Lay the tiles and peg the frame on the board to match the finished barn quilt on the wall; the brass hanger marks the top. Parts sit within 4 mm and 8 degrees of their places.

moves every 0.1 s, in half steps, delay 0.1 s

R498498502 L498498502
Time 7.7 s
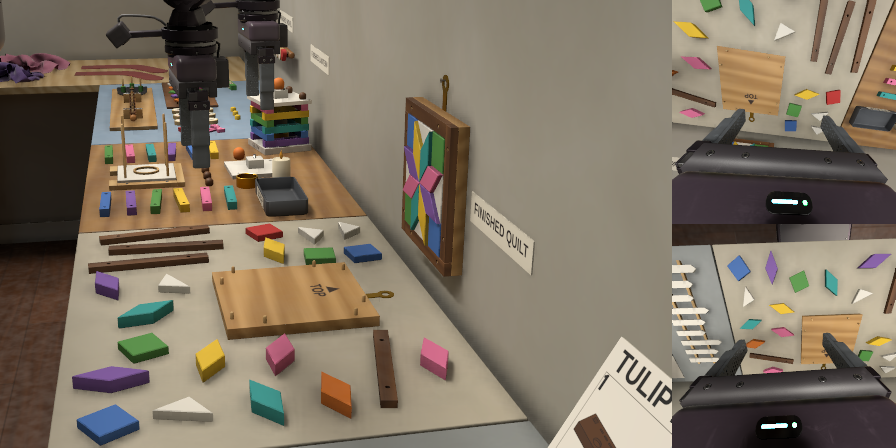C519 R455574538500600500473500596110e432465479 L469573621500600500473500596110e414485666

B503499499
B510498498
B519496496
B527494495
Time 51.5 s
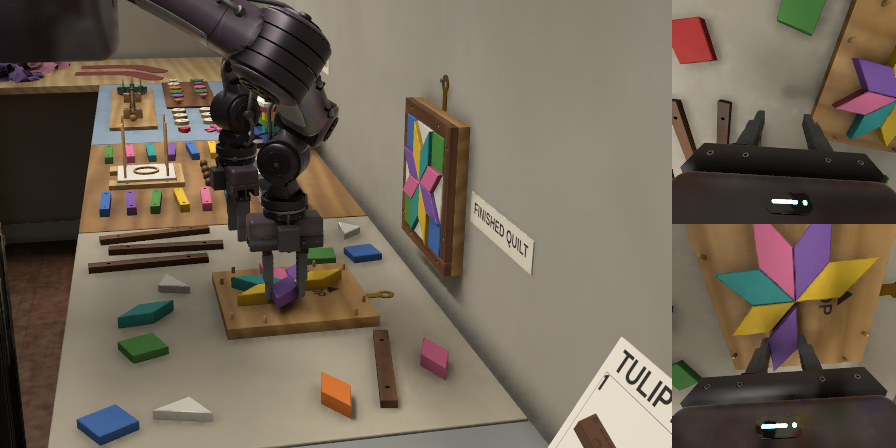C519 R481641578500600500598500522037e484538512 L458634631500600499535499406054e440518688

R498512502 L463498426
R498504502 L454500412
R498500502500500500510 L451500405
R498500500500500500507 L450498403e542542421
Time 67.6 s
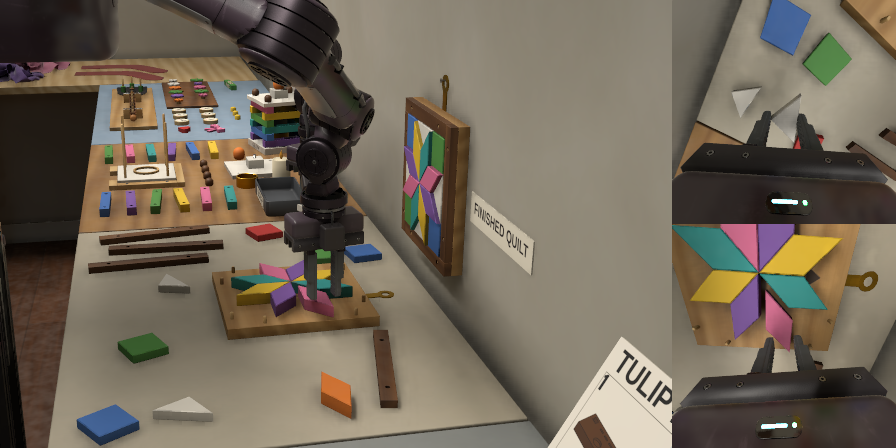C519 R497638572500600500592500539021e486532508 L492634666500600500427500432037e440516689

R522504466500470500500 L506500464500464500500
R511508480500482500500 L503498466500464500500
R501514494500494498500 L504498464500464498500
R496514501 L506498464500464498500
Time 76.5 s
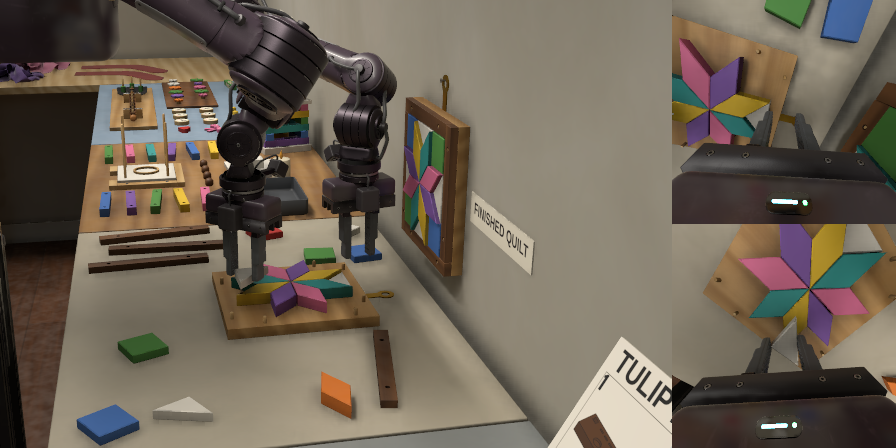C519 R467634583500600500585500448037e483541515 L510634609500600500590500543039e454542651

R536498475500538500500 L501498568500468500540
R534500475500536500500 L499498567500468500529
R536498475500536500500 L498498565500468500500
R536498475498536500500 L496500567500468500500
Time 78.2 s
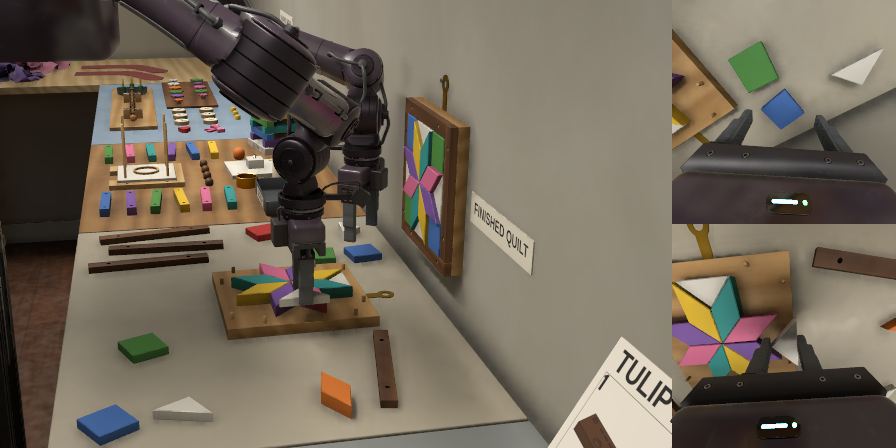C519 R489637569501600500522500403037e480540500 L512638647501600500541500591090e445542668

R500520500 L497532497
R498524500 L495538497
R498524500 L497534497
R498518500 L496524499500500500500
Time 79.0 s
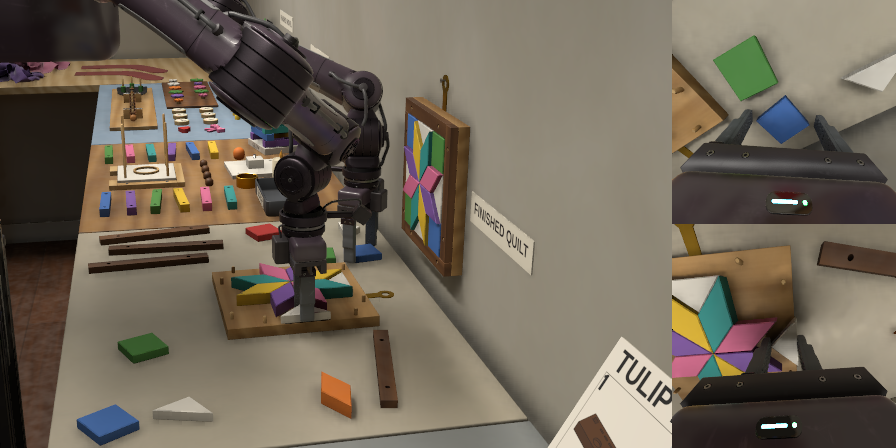C519 R489643569501600500522500403037e479542502 L512648647500600500541500591090e447545663

hold
hold
hold
hold
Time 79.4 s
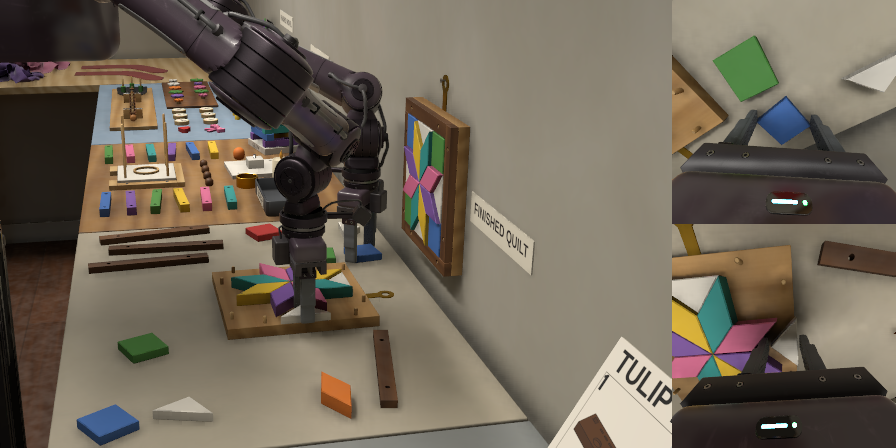C519 R489644569500600500522500403047e479542502 L512648647500600500541500591076e447545663

L498496500
L498492500
L498486500
R498494500 L496472499
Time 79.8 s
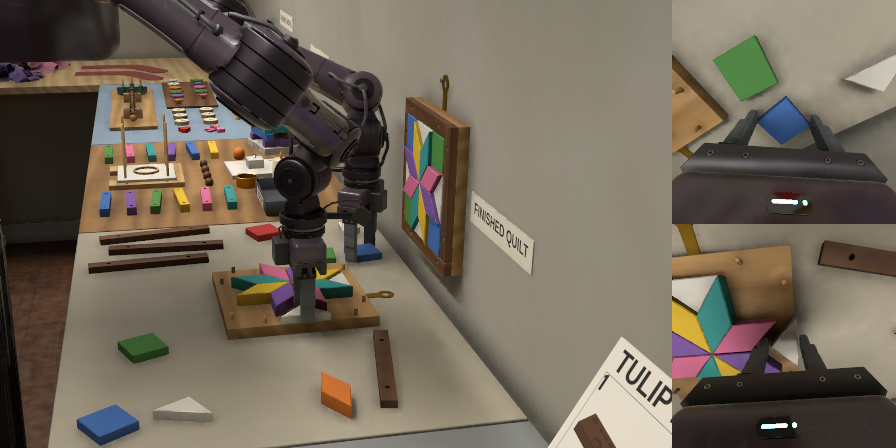C519 R489644569500600500522500403044e479542502 L512648647500600500541500591076e447545663

R498486500 L496458499500502500500
R498480500 L495450495500510500500
R499478494 L492450490500520500500
R505482470 L491462486500528500500
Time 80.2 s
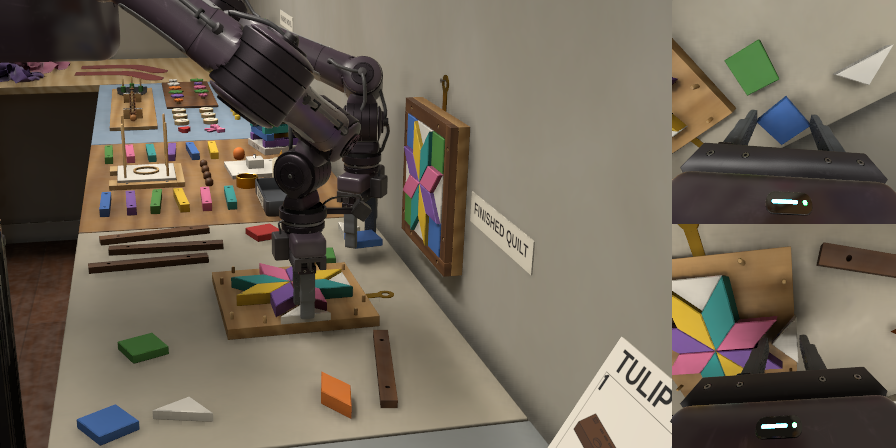C519 R489641569501600500522500403044e479541501 L512639646501600500546500589076e445542669

R508490446 L490474481502534500500
R512500437 L487486475502536502500
R511508439 L487494475500536502500
R506516464 L485498474500536500500
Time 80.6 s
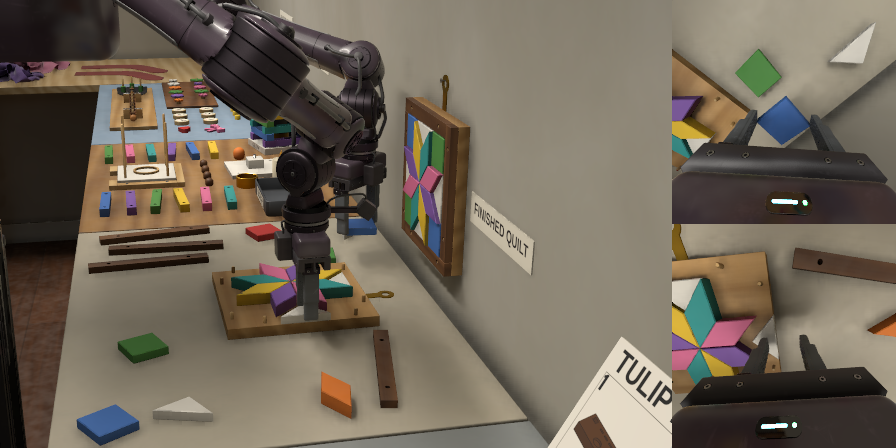C519 R491639560501600500522500403044e477539493 L510634643500600501565500576076e445541670

R499518494 L485498476500536500500
R494512517 L484500478500536500500
R491504531500500500500 L487500477498534500500e509492498
R491500533 L487498475498536500500
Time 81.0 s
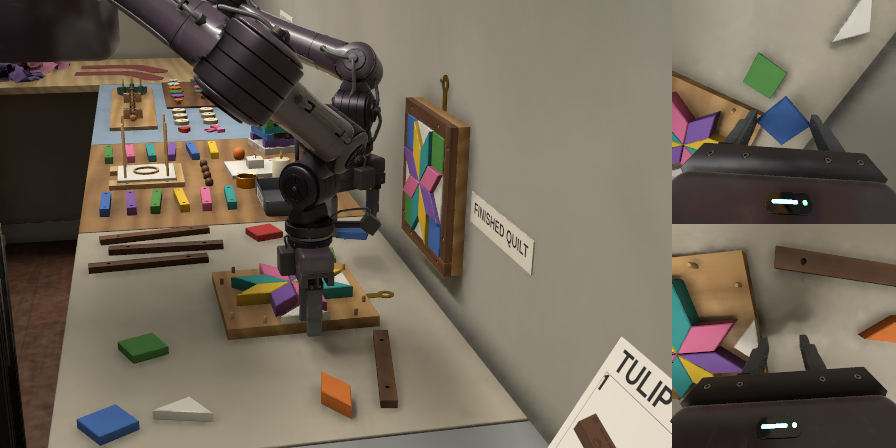C519 R492643556500600500523500403044e476539491 L508634637500600501583500555076e445541669

R492500525 L487496477500536500500
R495498515 L485498474500536500500
R497496505 L485498474500536500500
R498486498 L485498474500536500500
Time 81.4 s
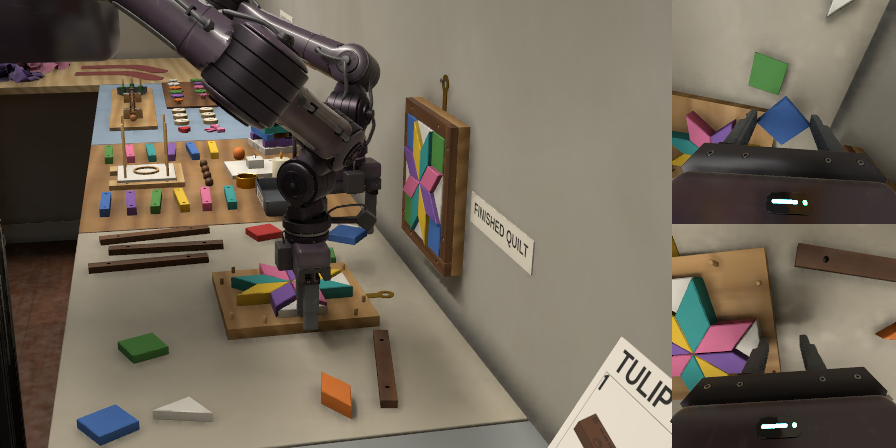C519 R490643562500600500522500403044e477541496 L505634632500600500595500530076e446540670

R499476494 L485498474500536500500
R499478494 L487498475500534500500
R497482495500500500540 L487498475500536500500
R487476487500502500540 L487498475500536500500
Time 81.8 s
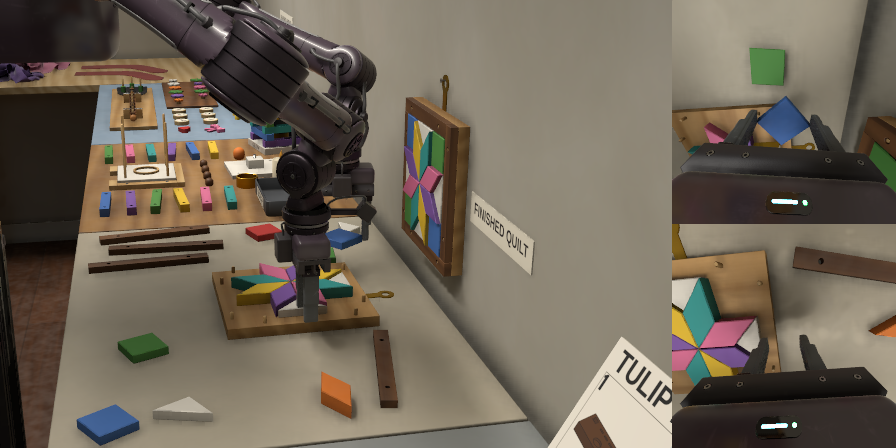C519 R490640561500600500523500403044e478539494 L502634626500600500600500503076e447539669

R472468471500504500540 L485500476500536500500
R455476453500506500540 L485500476500536500500
R444492438500508500531 L485498474500536500500
R434500428500508500500 L487498477500534500500
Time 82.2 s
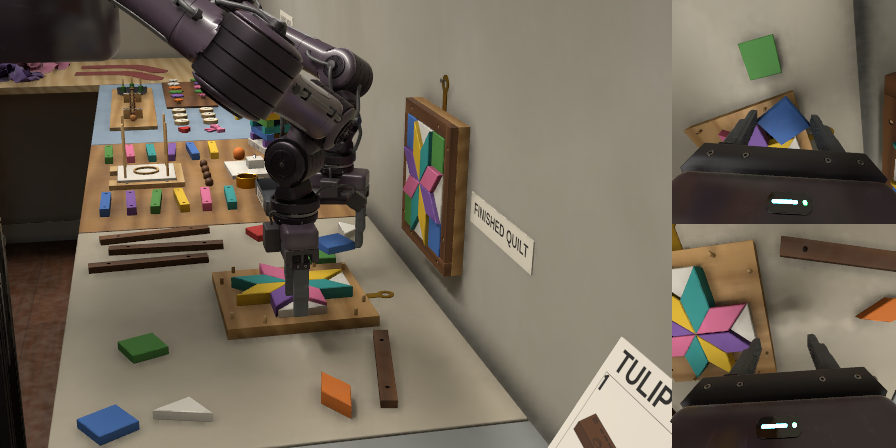C519 R485634555500600500520500402074e475537487 L500634621500600500597500475076e449539667

R427500422500508500500 L488500479500534498500
R425500420500508500500 L491506486500530500500
R425500420500508500500 L493512492500522500500
R425500420500508500500 L497510497500512500500
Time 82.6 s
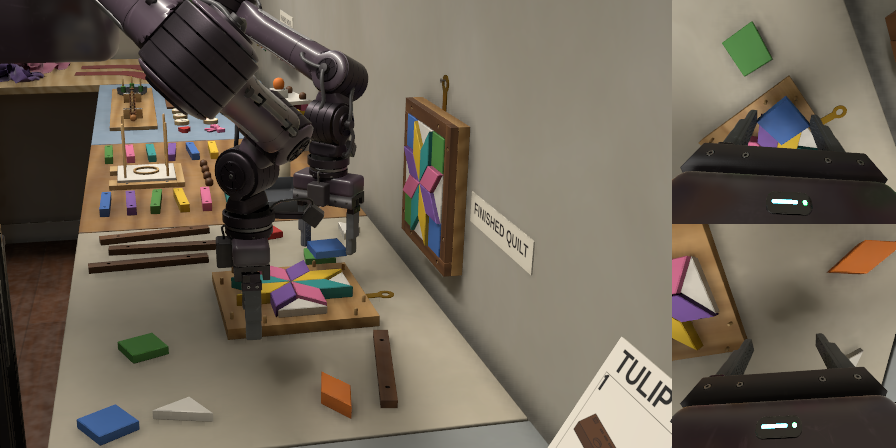C519 R470634538501600500513500401090e465532470 L498635616500600501588500452076e450538666

R425500420500506500500 L496504499
R425500420500506500500
R425500422500508500500
R425498420500508500500
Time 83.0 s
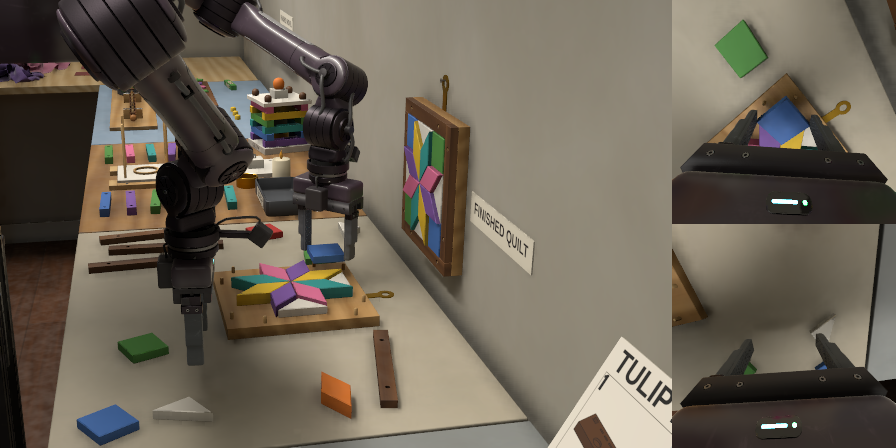C519 R454634521500600500508500400090e450522456 L497636615500600501585501447076e450539665

R427500422500508500500
R432506428500508500500
R440512438500508500500
R455514453500506500500
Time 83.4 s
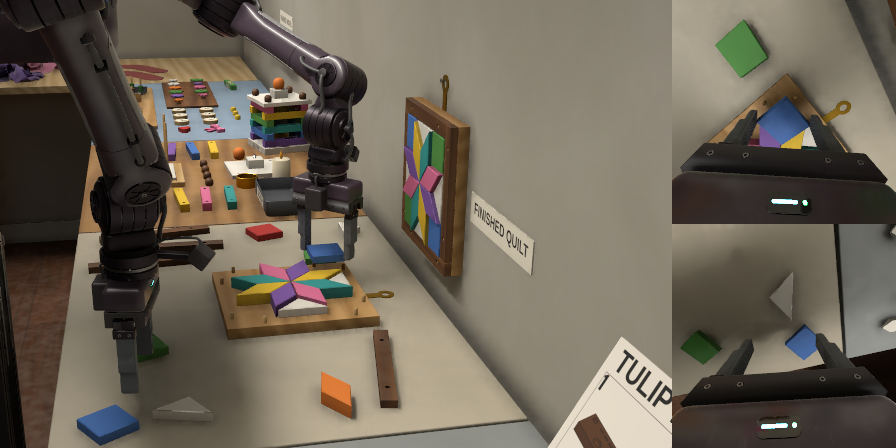C519 R436635501500600500501500400090e436507449 L497636615500600501585500447076e450539665

R470516469500504500500
R483510484
R491504494500502500500
L498500502
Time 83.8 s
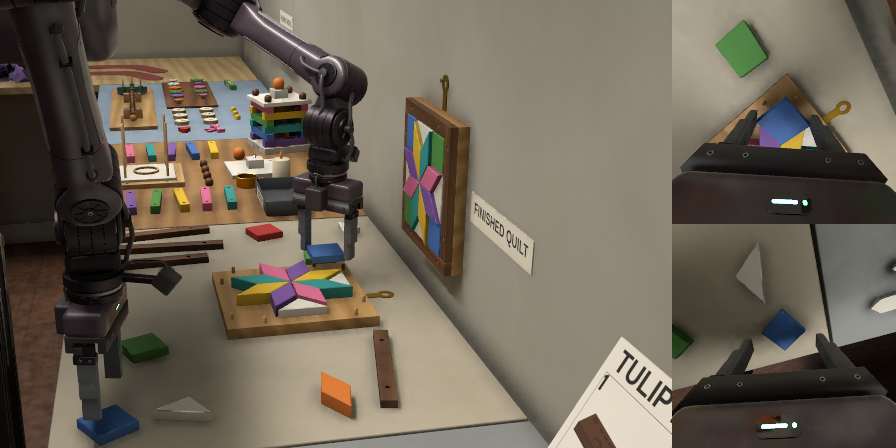C519 R431638495500600500499500400090e435506448 L497636615500600501585501447076e450539665

hold
hold
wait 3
R497500505 L497498503
L497498505
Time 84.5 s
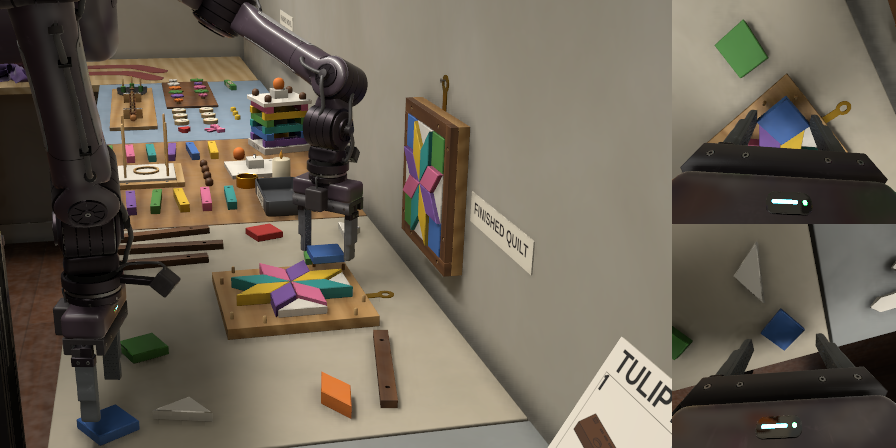C519 R431638495500600500498500400090e435506448 L497637615500600501585501447076e450539665

hold
hold
hold
R498514502 L498510500
R497532503 L498522502498502500500
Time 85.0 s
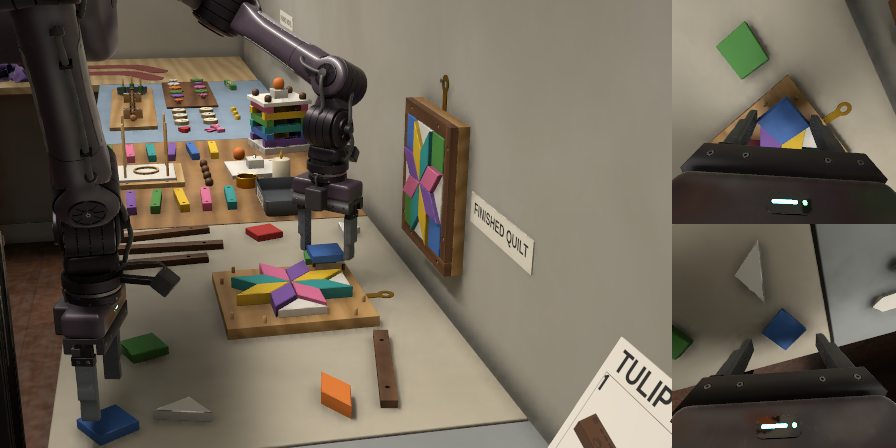C519 R431638496500600500498500400090e436507448 L497637616500600501585501447076e450539665

R497538503 L498528502
R498534502 L498524502
R498524502 L498518502500500498500
R498514502500500500481 L498510502
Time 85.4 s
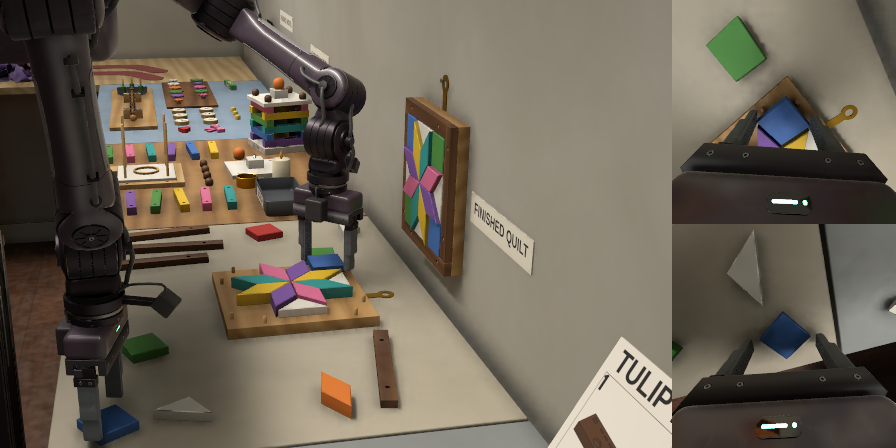C519 R431646496500600500498500400090e438514450 L497642616500600500584500446076e450541663

R498506500 L498504502
R498502502 L498502502500500500510
L498502502500500500507
hold
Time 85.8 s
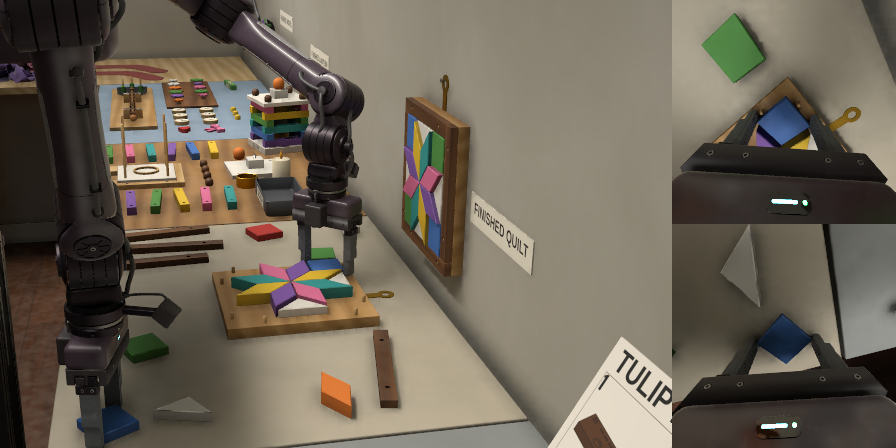C519 R431648496500600501498500400076e439516451 L497644616500600500584500446076e450541663

hold
R498500502498500500495
hold
R498498502
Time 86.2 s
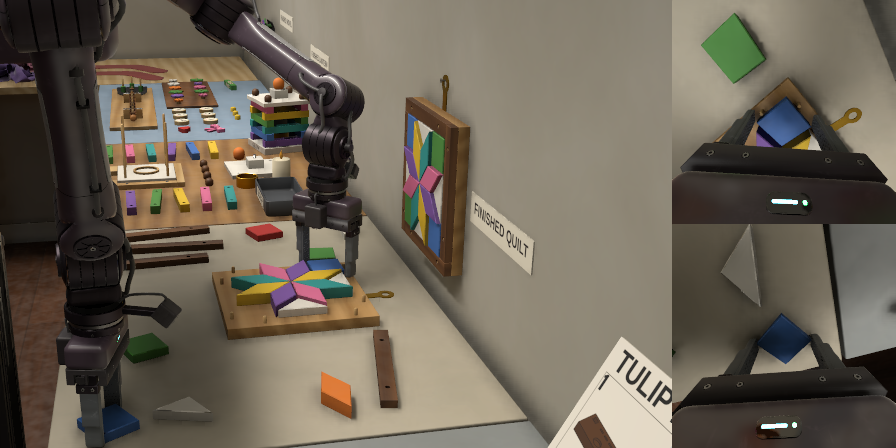C519 R431648496500600500498500400076e439516451 L497644616500600500584500446083e450541663

R498494502
R498488500
R498474500 L498492502
R499460504 L498486502
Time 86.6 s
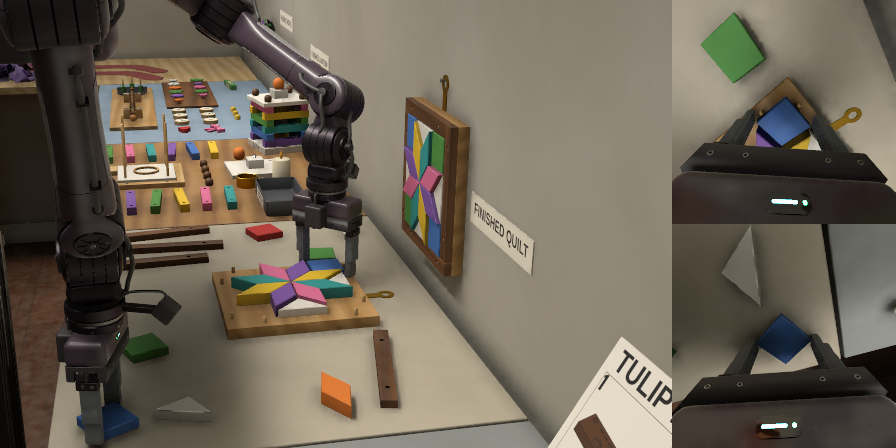C519 R431647496500600500498500400076e439515450 L497644616500600500584500446083e450541663

R506452518500492498500 L498480502
R515452534500482498500 L496476507
R523462552500474500500 L492482535
R532474568500468500500 L486492562
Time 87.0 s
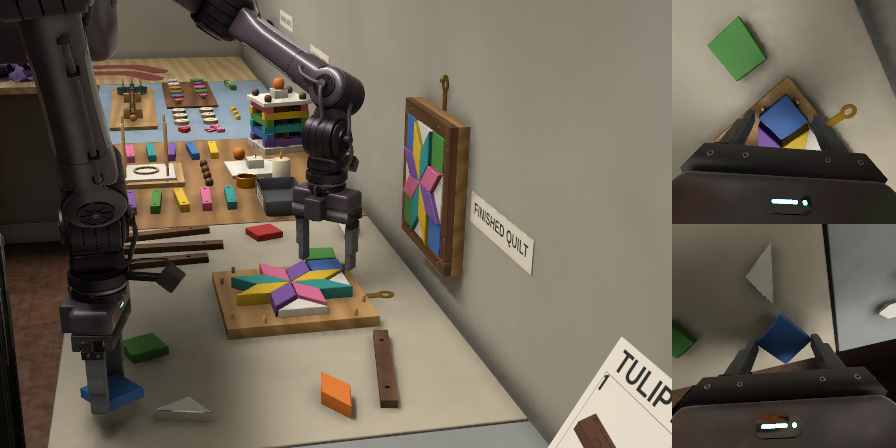C519 R432638500501600500504500400076e437508449 L497640616500600500584500446083e449540665

R539486582500468500500e544550522 L483500576
R543496591500468500500 L484506572
R545500592498468500500 L488514544
R544500590498468500500 L493520513
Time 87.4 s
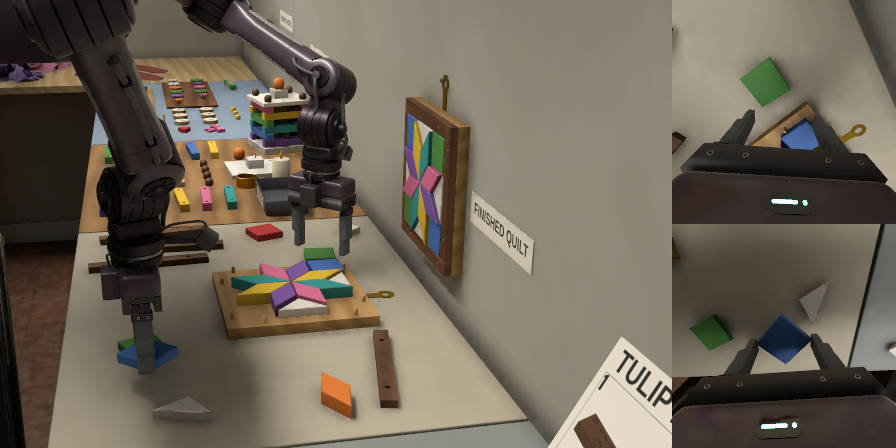C519 R441634517501600501529500404076e445518453 L494640631500600500584500446083e444538675

R544498590500468500500 L490514490
R544498590500468502500 L486506480
R541498591500466500500 L489500483
R543498591500466500500 L492496492
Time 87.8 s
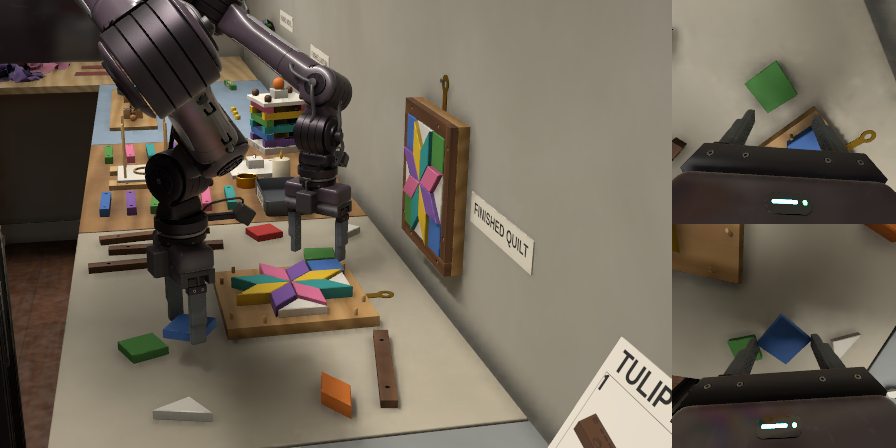C519 R452634537500600500551500414076e460533467 L493643631500600500584500446083e443539674

R543500591500468500500 L498486502
R543498591500468500500e555522596 L502476509
R539498584498468500500 L501478504
R535500573500468500500 L499482504500498500465e508488502
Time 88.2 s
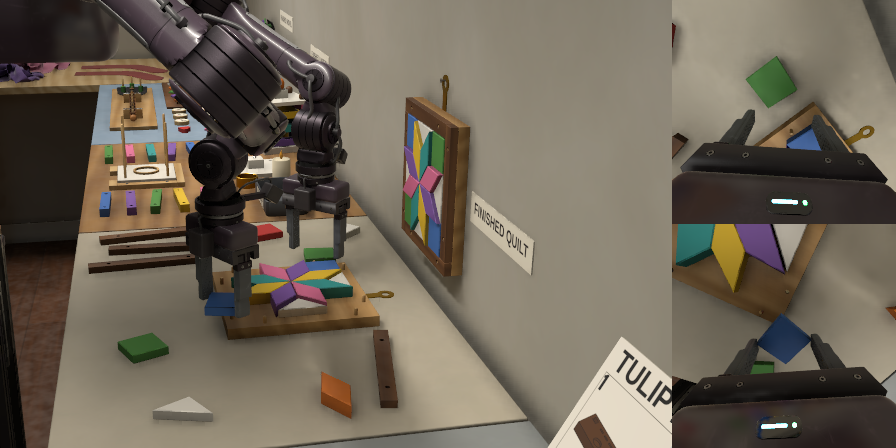C519 R463634560500600500573500432076e475541492 L493640630500600500584500446083e443538676

R525508555500474500500 L502474517500490500500
R517512536500480498500 L509466535500480500500
R508510518500488498500 L517476555500472500500
R503504507 L523490573500466500500
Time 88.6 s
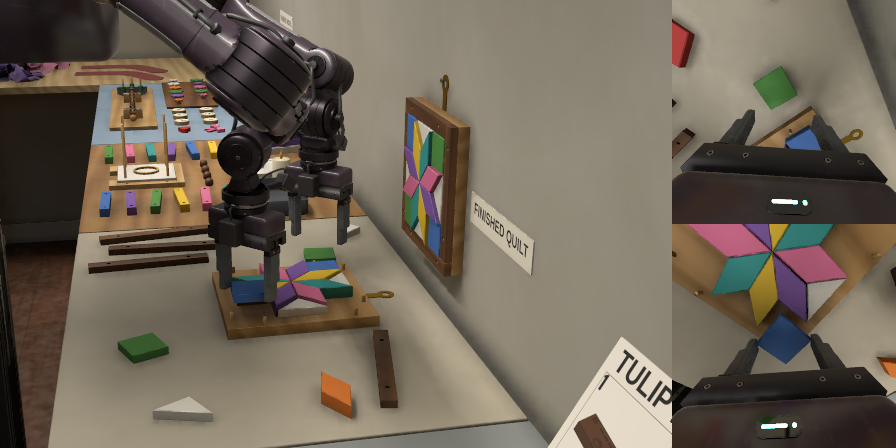C519 R468636570500600500584500446076e478543500 L494635634500600500588500453083e442535678

L528498588500464500500
R498500498 L530500595500464498500
L532500597500464498500
L532498597500464498500
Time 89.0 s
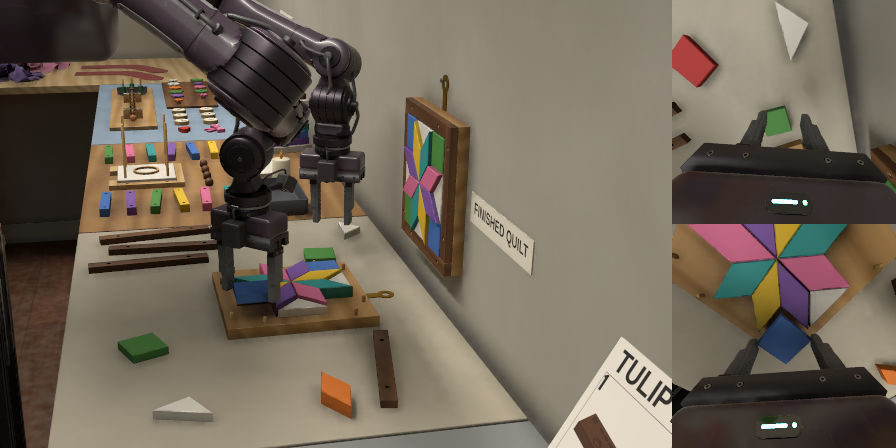C519 R469637571501600500585499447076e478543501 L500634653501600500598499478048e439533682

L530504588500466498500
L524510577500466498500
L518514557500470500500
L510514539500478500500
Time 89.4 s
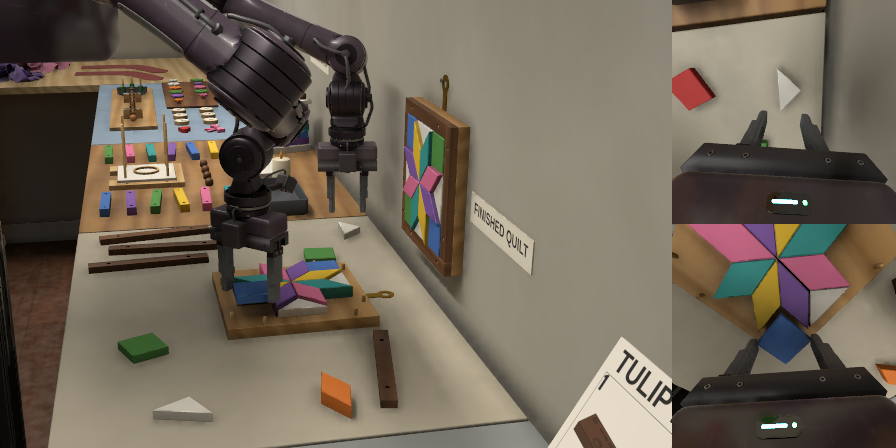C519 R469637571501600500585499447076e478543501 L507636675501600500600499508048e441533681

L504508519500488498500
L501502506
hold
L497498497502500500500
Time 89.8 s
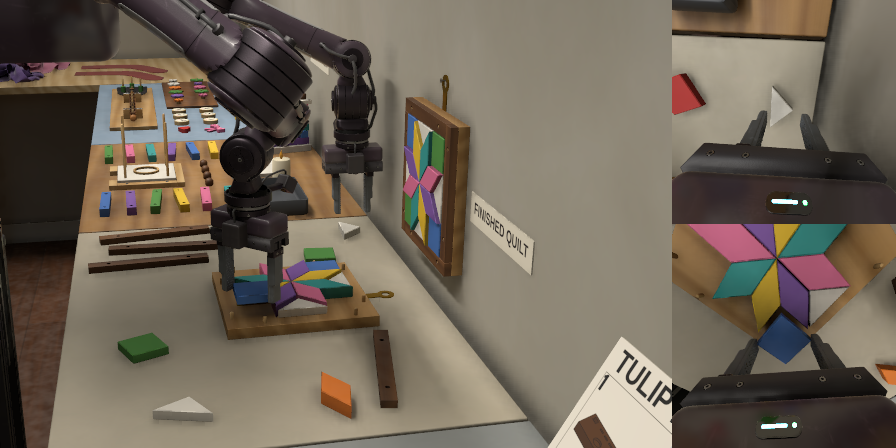C519 R469637571500600500585499447076e478543501 L509638679502600500599498516048e442534680

hold
hold
hold
hold
L497496495
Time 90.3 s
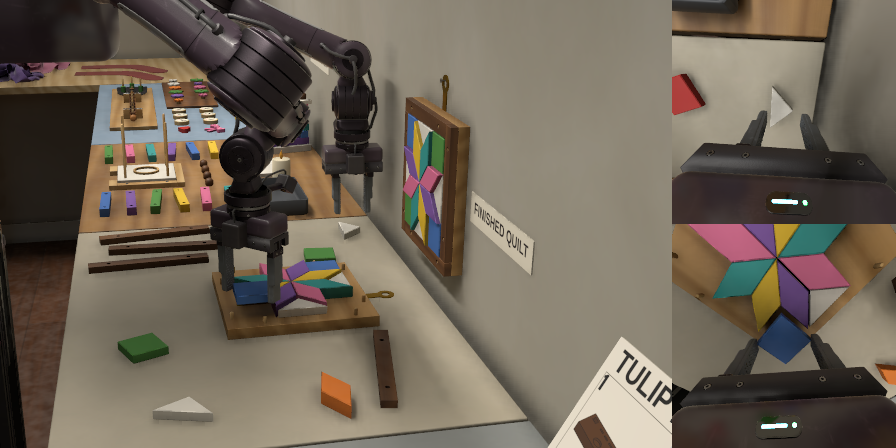C519 R469637571500600500585499447076e478543501 L509638679501600501599499516048e442534680

R499498496
L497498495
hold
hold
